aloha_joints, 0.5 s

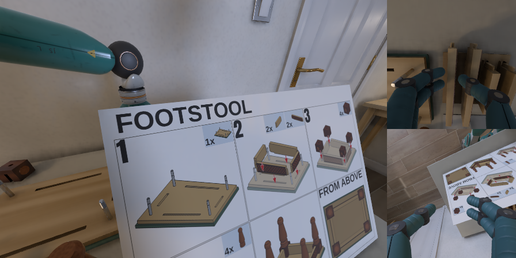R joints 88 90 -54 119 112 -101 -36, 354 -302 1112, 0 -1 -100, 0 100 -1, 51, tips 0 -35 145, 12 33 146, -12 33 146. L joints 78 43 -76 81 -98 78 -16, 515 145 831, 0 -1 -100, 34 -94 1, 22, tips 0 20 146, 12 -19 147, -12 -19 147. Torso joints 483. Base. Head 0 28. Camera 199 0 1067, 88 0 -47, 0 -100 0
[1.361, 0.749, -1.328, 1.406, -1.712, 1.357, -0.286, 0.17, 0.000, 0.020, 0.146, 0.012, -0.019, 0.147, -0.012, -0.019, 0.147, 1.532, 1.562, -0.941, 2.079, 1.951, -1.770, -0.627, 0.41, 0.000, -0.035, 0.145, 0.012, 0.033, 0.146, -0.012, 0.033, 0.146, 0.483, 0.000, 0.000, 0.000, 0.001, 0.489]

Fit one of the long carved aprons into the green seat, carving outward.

[1.342, 0.732, -1.338, 1.383, -1.730, 1.333, -0.292, 0.17, 0.000, 0.020, 0.146, 0.012, -0.019, 0.147, -0.012, -0.019, 0.147, 1.532, 1.562, -0.941, 2.080, 1.951, -1.770, -0.627, 0.41, 0.000, -0.035, 0.145, 0.012, 0.034, 0.146, -0.012, 0.034, 0.146, 0.483, 0.000, 0.000, 0.000, 0.001, 0.488]
